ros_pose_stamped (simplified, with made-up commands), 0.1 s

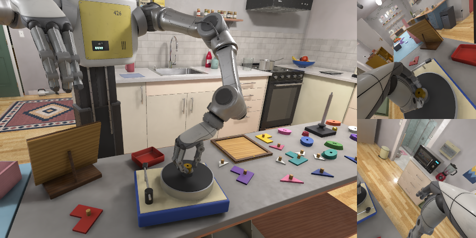R 608 -320 423, 0 0 -100, 100 0 0, 104, tips 9 -10 133, 25 112 135, 7 113 135, -11 113 131. L 652 -18 126, 0 0 -100, 37 93 0, 23, tips 15 -29 134, 25 -69 136, 7 -67 136, -11 -67 132. Camera 1049 -419 504, -69 62 -37, 66 75 3
right_pose: {position: {x: 0.6082, y: -0.3203, z: 0.4233}, orientation: {x: -0.708, y: -0.707, z: 0.000, w: 0.000}}
right_gripper: {position: 0.1037}
right_thumb: {thumb_x: 0.0088, thumb_y: -0.0099, thumb_z: 0.1331}
right_index: {index_x: 0.0249, index_y: 0.1122, index_z: 0.1349}
right_middle: {middle_x: 0.0065, middle_y: 0.1127, middle_z: 0.1353}
right_ring: {ring_x: -0.0114, ring_y: 0.1131, ring_z: 0.1313}
left_pose: {position: {x: 0.6523, y: -0.0182, z: 0.1263}, orientation: {x: 0.188, y: 0.982, z: 0.000, w: 0.000}}
left_gripper: {position: 0.0227}
left_thumb: {thumb_x: 0.0150, thumb_y: -0.0292, thumb_z: 0.1343}
left_index: {index_x: 0.0253, index_y: -0.0689, index_z: 0.1358}
left_middle: {middle_x: 0.0067, middle_y: -0.0673, middle_z: 0.1357}
left_ring: {ring_x: -0.0110, ring_y: -0.0667, ring_z: 0.1317}

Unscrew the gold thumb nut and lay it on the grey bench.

right_pose: {position: {x: 0.6081, y: -0.3209, z: 0.4233}, orientation: {x: -0.708, y: -0.707, z: 0.000, w: 0.000}}
left_pose: {position: {x: 0.6521, y: -0.0188, z: 0.1258}, orientation: {x: 0.151, y: 0.989, z: 0.000, w: 0.000}}
left_gripper: {position: 0.0209}
left_thumb: {thumb_x: 0.0150, thumb_y: -0.0282, thumb_z: 0.1342}
left_index: {index_x: 0.0252, index_y: -0.0684, index_z: 0.1357}
left_middle: {middle_x: 0.0067, middle_y: -0.0614, middle_z: 0.1357}
left_ring: {ring_x: -0.0110, ring_y: -0.0607, ring_z: 0.1317}
